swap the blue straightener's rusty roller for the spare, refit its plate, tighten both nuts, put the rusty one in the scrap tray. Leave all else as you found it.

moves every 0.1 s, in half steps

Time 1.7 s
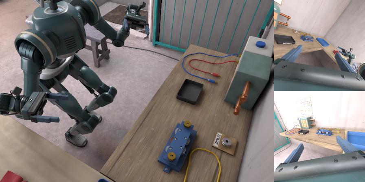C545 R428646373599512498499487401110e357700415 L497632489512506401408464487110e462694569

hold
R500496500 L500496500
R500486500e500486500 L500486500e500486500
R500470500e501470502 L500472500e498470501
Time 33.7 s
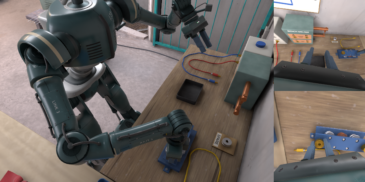C545 R527677339500600500517500599028e455626320 L571622431552571452432500426038e539637511

R503500501499380498500
R503500501499378498500
R503500501499378498500
R503500501499378498500e500480493
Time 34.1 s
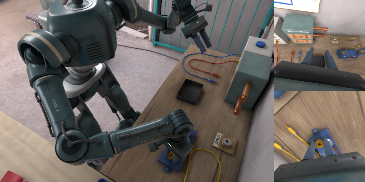C545 R527677339499600500435499576028e455623319 L571622431552571452432500426038e539637511

R503500501499378498500
R503500501499378498500
R503500501499378498500
R503500501499378498500
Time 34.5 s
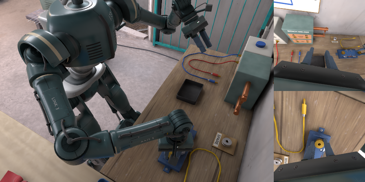C545 R527677338499600500401499488028e455620318 L571622431552571452432500426038e539637511

R503500501501378497500
R501500502501380497500
R501500502499378498500e499484496
R501500502501378497500
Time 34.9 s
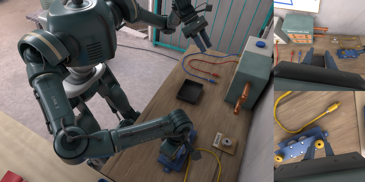C545 R527677338499600500436499423028e456617317 L571622431552571452432500426038e539637511

R501500502501404497500
R501500502499452498500
R501500502500486500500
hold
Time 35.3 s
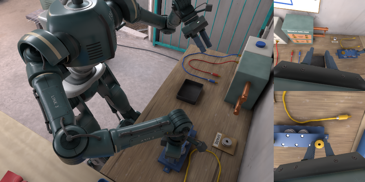C545 R527677339500600500475500403028e456616317 L571622431552571452432500426038e539637511

hold
R501500502502500499510
R501500502502500499508
hold
R499500498
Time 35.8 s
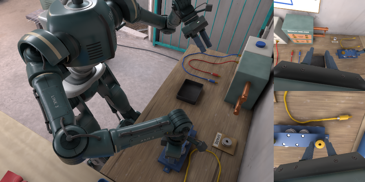C545 R528677339500600500475501403036e455616317 L571622432552571452432500426038e539637511

R499500498500528500500
R499500498500574500500
R500500500500608500500
R500500500500620500500e501506502
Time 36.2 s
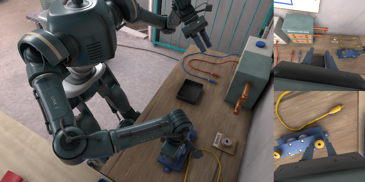C545 R527677339501600500436500423036e455618317 L571622431552571452432500426038e539637511

R500500500501620502500
R500500500501620502500
R500500500502622499500
R500500500500622500500
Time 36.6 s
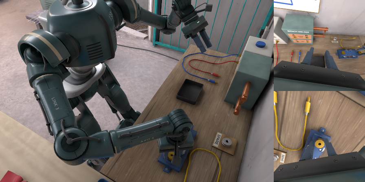C545 R527677339500600500400500500036e455620318 L571622432552571452432500426038e539637511

R500500500500622500500e499508503
R500502500500620500500
R500500500502620499500
R500500500502622499500
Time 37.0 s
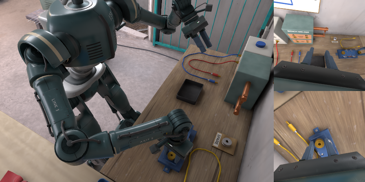C545 R527677339501600500435500576036e455622319 L571622431552571452432500426038e539637511

R500500500503622501500
R501500502501620502500e501510504
R500500500501620502500
R500500500500622500500
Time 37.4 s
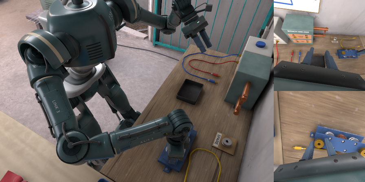C545 R527677339500600500517500599036e455625320 L571622432552571452432500426038e539637511

R500500500500622500500
R500500500500620500500
R500500500502622499500e499514506
R500502500502622499500
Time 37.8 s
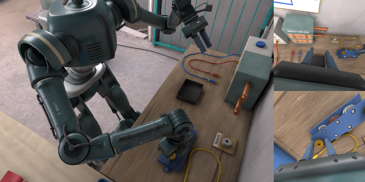C545 R528677339500600500580500560036e455629321 L571622432552571452432500426038e539637511

R500500500500622500500
R500500500500620500500
R500500500500620500500
R500500500502622499500e500518510
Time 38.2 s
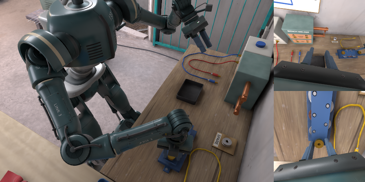C545 R528677339500600500594500466036e455633324 L571622431552571452432500426038e539637511

R498500501502596499500
R500500500500548500500
R500500500
R500500500500502500500
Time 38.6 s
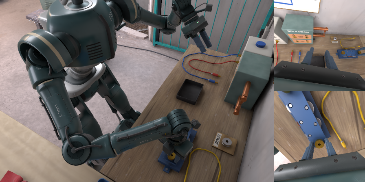C545 R528677339500600500571500430036e455635325 L571622431552571452432500426038e539637511

R500500500500500500500
hold
R500500500500500500464
R500500500500500500500
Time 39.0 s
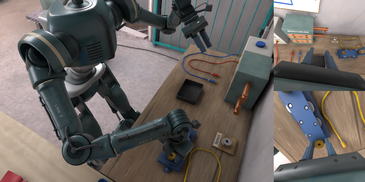C545 R528677339500600500571500429032e455635325 L571622431552571452432500426038e539637511

hold
hold
R499500498500474500500
R499500498500428500500
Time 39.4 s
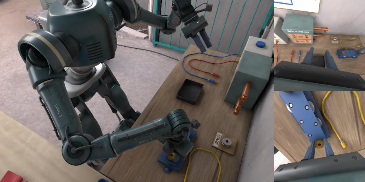C545 R527677339500600500572500431028e455635324 L571622431552571452432500426038e539637511

R500500500498392501500
R500500500498380501500e500474486
R502500499499378498500
R502500499499378498500
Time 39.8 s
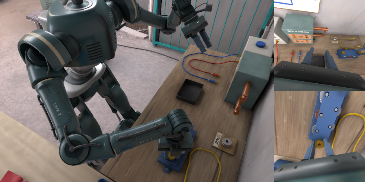C545 R527677339500600500600500498028e454630322 L571622431552571452432500426038e539637511

R502500499497378499500
R502500499499380498500
R502500499499378498500
R503500498499378498500e502478492
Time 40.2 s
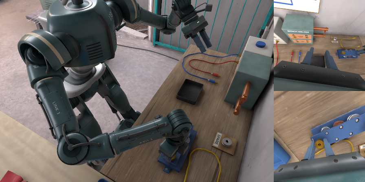C545 R527677339500600500557500582028e454627320 L571622432552571452432500426038e539637511

R504500499499378498500
R504500499499380498500
R504500499499378498500
R503500501499378498500
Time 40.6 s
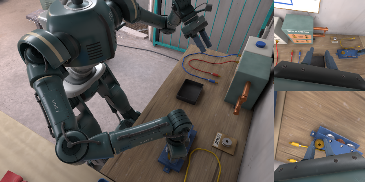C545 R527677338499600500474499597028e455624319 L571622431552571452432500426038e539637511

R503500501499378498500
R504500502499378498500e501482494
R504500502499378498500
R504500502499378498500
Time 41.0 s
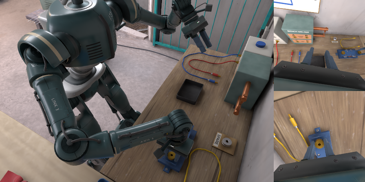C545 R527677338499600500409499542028e455620318 L571622431552571452432500426038e539637511

R504500502501378497500
R502500503501378497500
R502500503499378498500
R502500503499378498500e499484496
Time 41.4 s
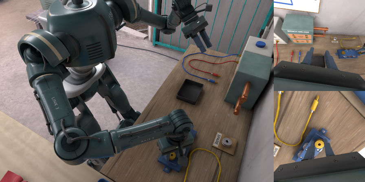C545 R527677338500600500410499457028e455619318 L571622431552571452432500426038e539637511

R501500502499378498500
R501500502502380499500
R501496502500406500500
R500494500500452500500
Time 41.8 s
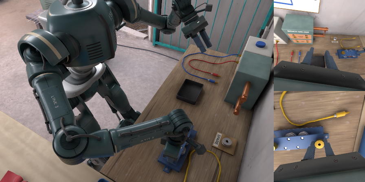C545 R527677339500600500468500405028e455616317 L571622431552571452432500426038e539637511

R500492500500484500500
hold
R500498500
hold
hold
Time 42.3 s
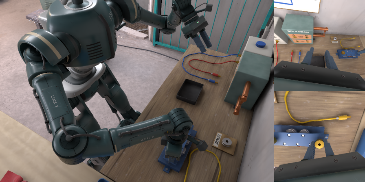C545 R527676339500600500475500403028e455616317 L571622431552571452432500426038e539637511

R498490501
R497480499
R500474500
R496480501
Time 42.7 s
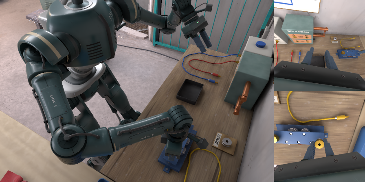C545 R527672339500600500475500403028e455614317 L571622431552571452432500426038e539637511

R479490512
R457500525
R434508538
R425520542e452504480
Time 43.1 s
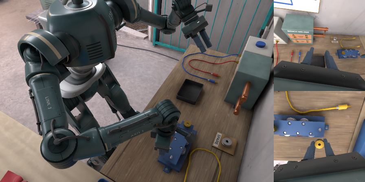C545 R517672345501600500475500403028e450615314 L571622431552571452432500426038e539637511

R437546536
R458570524
R479576512
R493564505
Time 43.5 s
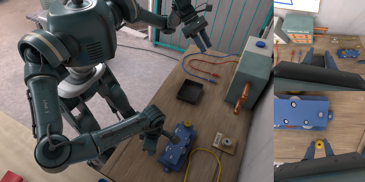C545 R509686349500600500475500403028e444619313 L571622431552571452432500426038e539637511

R500544500
R502526499
R502512499
hold
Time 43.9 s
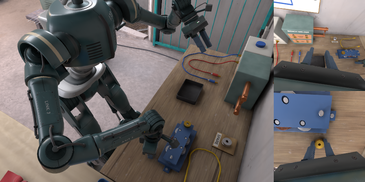C545 R509690349500600500475500403028e444622314 L571622432552571452432500426038e539637511

hold
R500504500500500500516
hold
hold
hold
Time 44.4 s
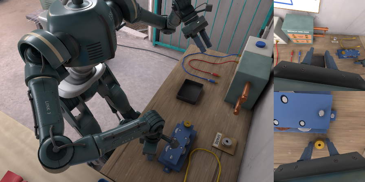C545 R509691349500600500475500403044e444622314 L571622431552571452432500426038e539637511

R500494500500502500500
R500472500500506500500
R500450500500516500500
R500444500502552499500
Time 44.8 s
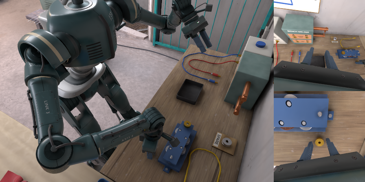C545 R509687349500600500472500404044e444621313 L571622431552571452432500426038e539637511

R500452500502590499500
R501456502500610500500
R504458502501614502500e507492500
R510462508501614502500e514494503
